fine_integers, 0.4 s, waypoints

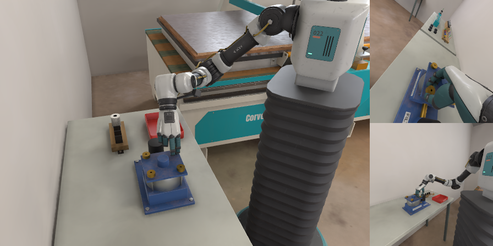R 442 -351 141, 0 -1 -100, 80 60 -1, 16, tips 17 31 124, 24 61 125, 7 63 125, -10 41 57, -22 41 52. Base. Camera 1114 103 754, -72 -44 -53, -52 86 -1
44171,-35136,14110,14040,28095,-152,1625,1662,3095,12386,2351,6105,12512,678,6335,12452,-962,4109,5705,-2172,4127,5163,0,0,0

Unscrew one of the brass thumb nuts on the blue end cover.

44357,-35254,14190,2097,31313,-33,162,1563,5293,11589,2253,5110,12214,583,5236,12052,-1062,4209,5605,-2144,4135,5125,-15,-1,-4
